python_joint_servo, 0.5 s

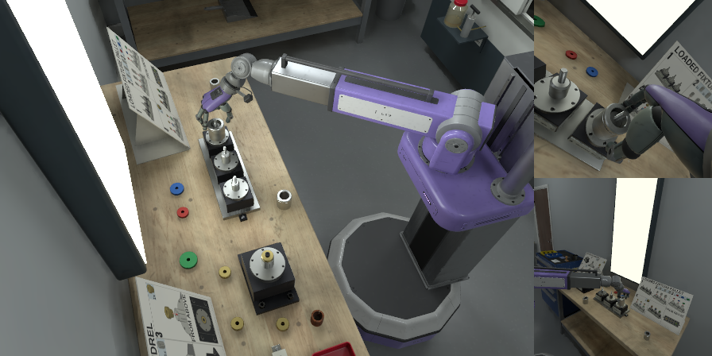R joints 37 88 161 27 -61 -48, 671 -367 978, 0 0 -100, 100 6 0, 66, tips 15 7 122, 24 88 123, 6 88 123, -9 31 74, -18 31 67. Torso joints 697. Base. Camera 767 658 2092, -15 -56 -82, -97 26 0
arm.servo_j([0.651, 1.543, 0.161, 0.465, -1.067, -0.839])
arm.gripper.move(0.066)
arm.move_thumb(0.015, 0.007, 0.122)
arm.move_index(0.024, 0.088, 0.123)
arm.move_middle(0.006, 0.088, 0.123)
arm.move_ring(-0.009, 0.031, 0.074)
arm.move_little(-0.018, 0.031, 0.067)
torso.move(0.697)
base.move(0.000, 0.000, 0.000)

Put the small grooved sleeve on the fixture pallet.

arm.servo_j([0.767, 1.529, 0.203, 0.422, -1.017, -0.742])
arm.gripper.move(0.058)
arm.move_thumb(0.015, 0.013, 0.122)
arm.move_index(0.024, 0.089, 0.123)
arm.move_middle(0.006, 0.080, 0.123)
arm.move_ring(-0.009, 0.032, 0.078)
arm.move_little(-0.017, 0.033, 0.070)
